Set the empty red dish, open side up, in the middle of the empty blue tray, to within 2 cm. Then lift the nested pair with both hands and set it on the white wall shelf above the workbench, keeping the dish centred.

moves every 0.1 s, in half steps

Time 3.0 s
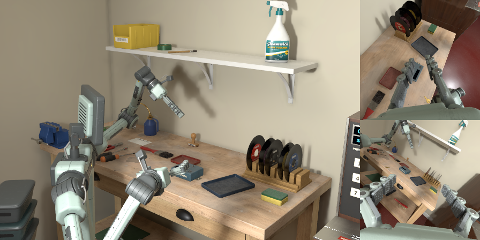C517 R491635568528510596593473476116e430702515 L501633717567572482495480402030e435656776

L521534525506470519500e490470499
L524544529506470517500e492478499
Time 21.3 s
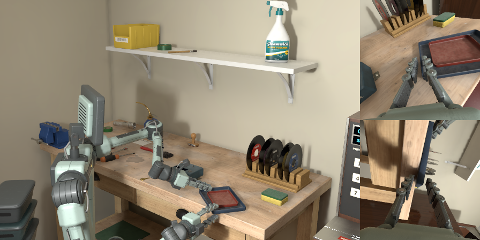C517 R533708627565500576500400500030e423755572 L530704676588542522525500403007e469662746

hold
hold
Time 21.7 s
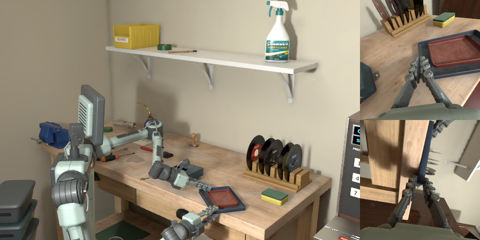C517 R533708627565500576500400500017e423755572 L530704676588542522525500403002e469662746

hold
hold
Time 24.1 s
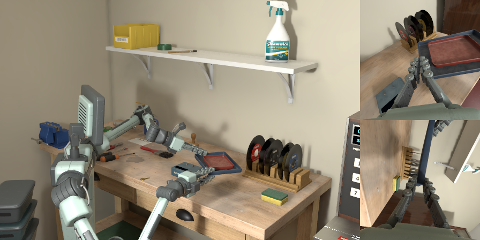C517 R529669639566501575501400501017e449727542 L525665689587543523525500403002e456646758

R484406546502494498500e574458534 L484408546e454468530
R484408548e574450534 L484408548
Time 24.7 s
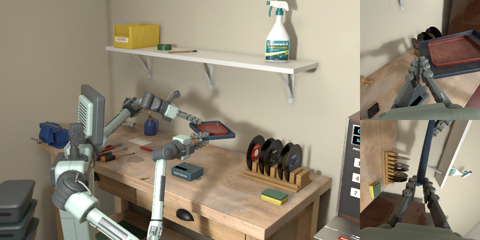C517 R524639655565501576501400501017e475709557 L519635705587543523526500403002e442638766

R484408548502494498500 L484410548e466478510
R484408548 L484410548500498498500e469476506
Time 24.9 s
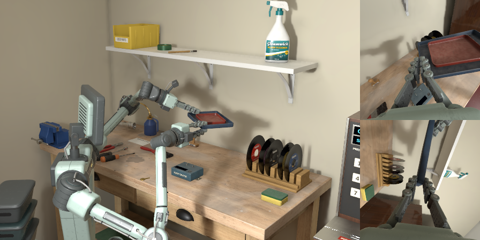C517 R523629661564501577501400501017e482700564 L517625710587543524526500404002e438636768

R482408548 L484408548500498498500e475478503
R482408548 L484408548e480478499
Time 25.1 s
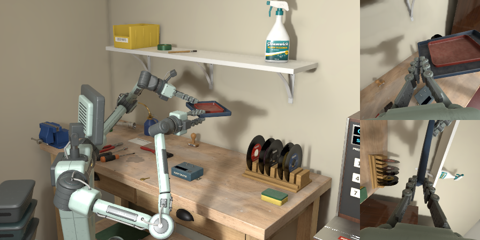C517 R521621665564501577501400501017e486690570 L516617714587543524527500404002e435633768

R484410548 L484410548500498498500e482478498
R484408548502494498500 L484410548500496498500e483474494
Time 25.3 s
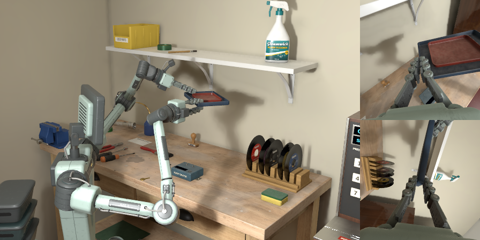C517 R519608672564501577501400501017e489681577 L513604721587543525527500404002e433631768

R484408548 L482410548
R482408548 L482410548
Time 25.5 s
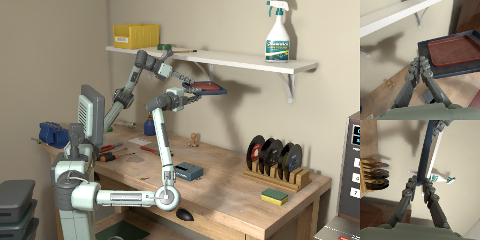C517 R517598677563502577501400501017e491670583 L511594727587543525528500404002e431628767

R484408548e499422554 L484410548500498498500
R486410549e493424558 L486410549
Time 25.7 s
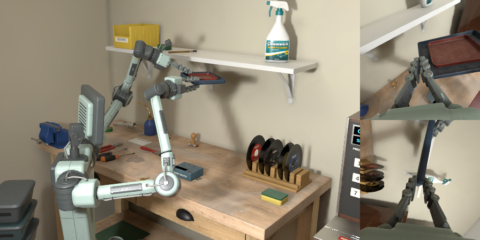C517 R515588682563502577501400501017e491661589 L509584732587543525528500404002e430624765

R489412553e487426555 L489412553
R494416560502496496500e481426554 L494416560
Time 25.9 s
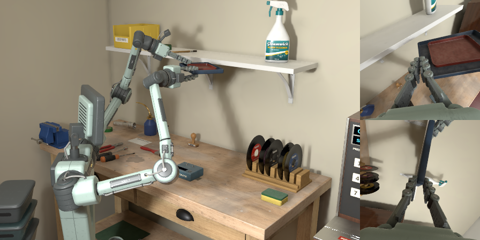C517 R514578689563502578501400501017e489651595 L508574738587543525528500404002e429620762

R505426571e478438560 L505428571
R518440579502496498500e474446563 L516440581500496498500
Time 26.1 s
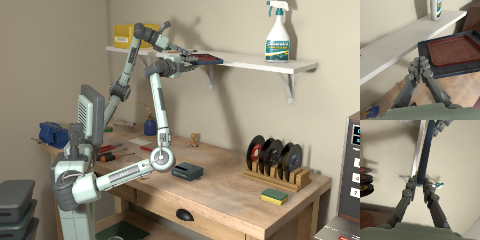C517 R515570697563501578501400501017e486643602 L509567746587543525528500404002e429617760

R531458587502496498500e474460565 L531460587
R541474590 L543476590
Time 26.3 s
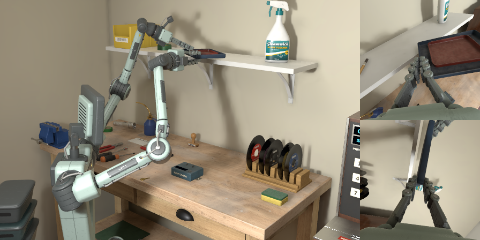C517 R519566706562502578501400501017e482637610 L513563756586543526529500404002e429614757

R549490591 L551492591
R553502589e471474551 L555502590
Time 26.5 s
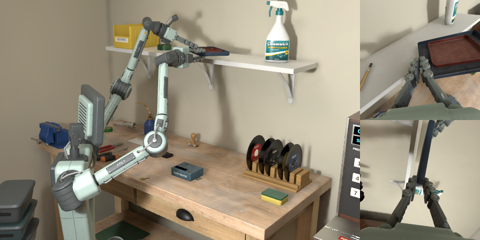C517 R524566717562502578501400501017e479634617 L518562766586543526529500404002e430613755

R554508585e466468544 L556506584
R552506579e459468551 L553508577
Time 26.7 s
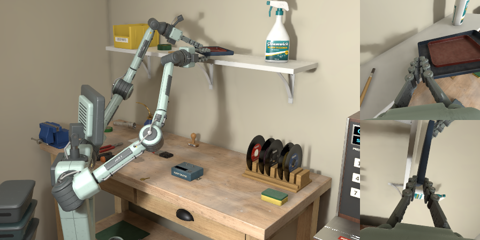C517 R530567726562501578501400501017e475630622 L524563776586543526529500404002e432613753

R544510564e461478555 L544510564
R538514551e465490552 L538514551
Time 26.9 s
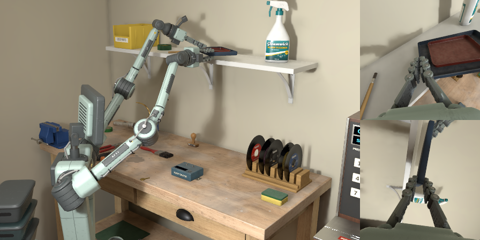C517 R535568733562501578501400501017e469627629 L529565783586543526529500404002e435611750

R530516534e475496539 L530514534
R522514521e485496522 L522512521
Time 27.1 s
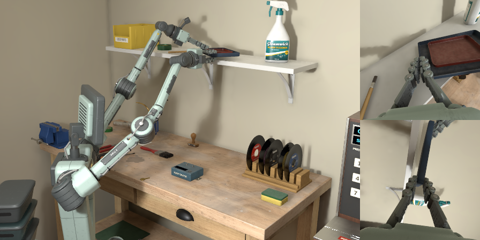C517 R537570736562501579501400501017e466626634 L531566786586543526529500404002e436611748

R511506509 L511508509
hold
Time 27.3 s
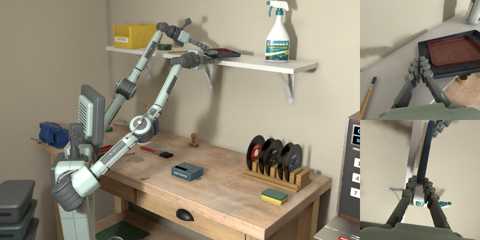C517 R539571738562501579500400501017e465625635 L532567787586543526529500404002e437611748

hold
hold
hold
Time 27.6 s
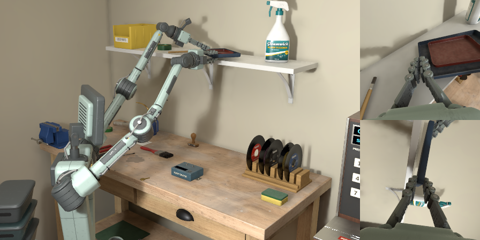C517 R539571737562501579500400501017e464625635 L532567787586543527529500404002e437611748

hold
R500502500 L500500500
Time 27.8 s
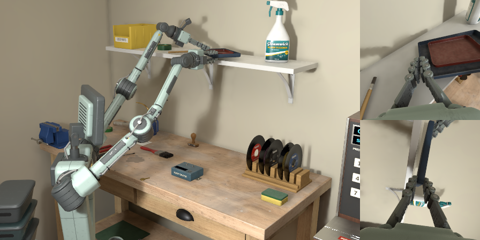C517 R539571737562501579500400501017e464625635 L532567787586543527529500404002e437611748

R500506500 L500506500
R500508500 L500510500
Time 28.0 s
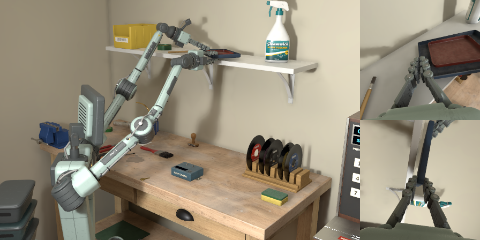C517 R539572737562501579500400501017e466626634 L532568787586543527529500404002e437612749

R502510500 L500510500
R500508500 L500508500
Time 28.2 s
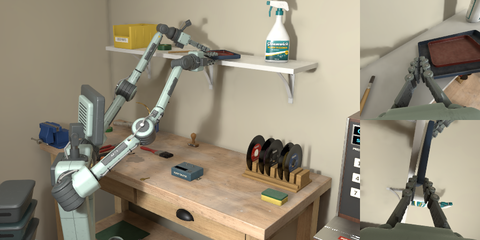C517 R539573738562501579500400501017e467627634 L532569787586543527530500404002e437614752

R500508498 L500508498
R500508500 L500510500
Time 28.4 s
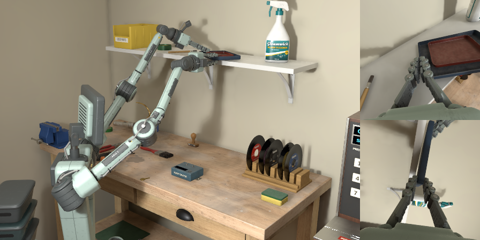C517 R539574737562501579500400501017e468628633 L532570787586543527530500404002e436615753

R500510500 L500510500
R500510500 L500510500
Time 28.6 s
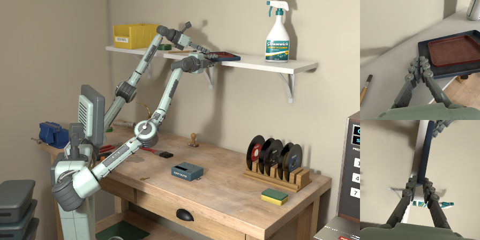C517 R539575737562500579500400501017e469629632 L532571787587542527529500404002e436617755

R500508500 L500510500
R500512500502498500500 L500512500
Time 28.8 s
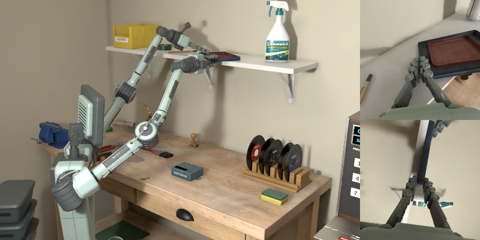C517 R538575737562500579499400500017e470630632 L532571787587541527529500404002e436618756

R502500500 L502500500
R504498502
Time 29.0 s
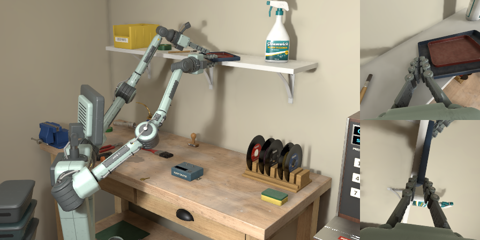C517 R539575737562500579500400500017e470630631 L532571787587542527529500404002e436618756

hold
L500500500500500500500
hold
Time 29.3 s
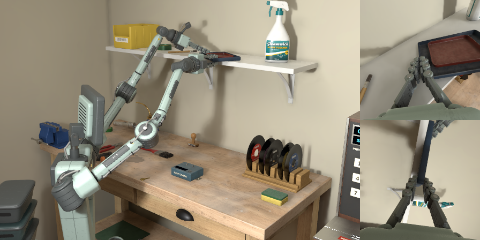C517 R539575737562500579500400500017e470630632 L532571787587542527529500404002e436617756

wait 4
R500500502502500500523
hold
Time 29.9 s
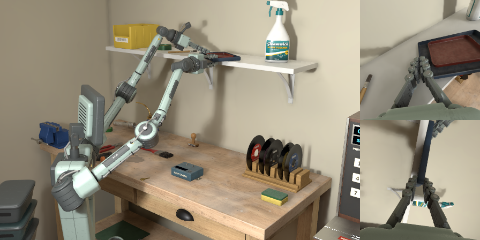C517 R539575737562500579500400500017e470630632 L532571787587542527529500404002e436617756

hold
R500500500 L500500500
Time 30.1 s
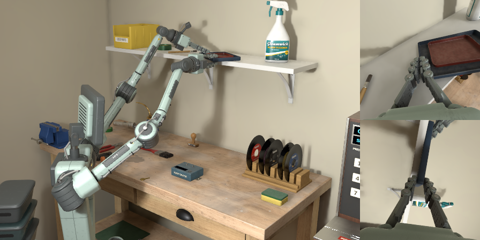C517 R538575738562500579500400500026e470630632 L532571787587542527529500404002e436617756

hold
hold
